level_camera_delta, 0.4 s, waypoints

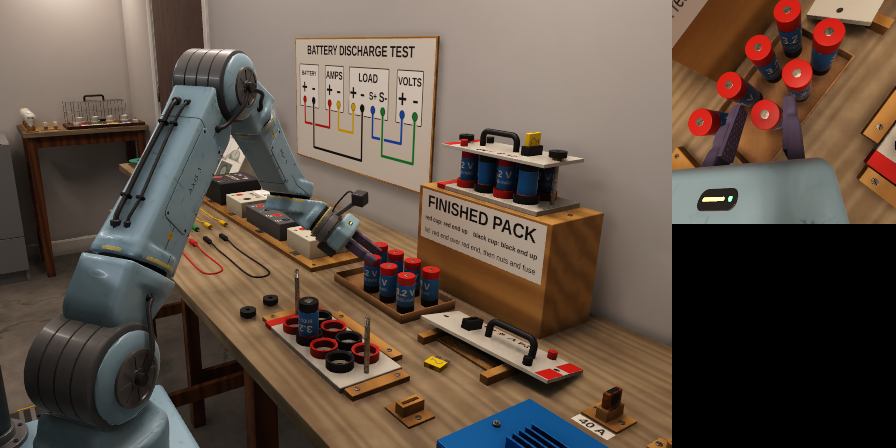R 67 388 1040, 80 58 -19, -23 0 -97, 44. Camera 467, 0 29 96, 100 0 0

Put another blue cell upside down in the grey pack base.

R500520504500500500482
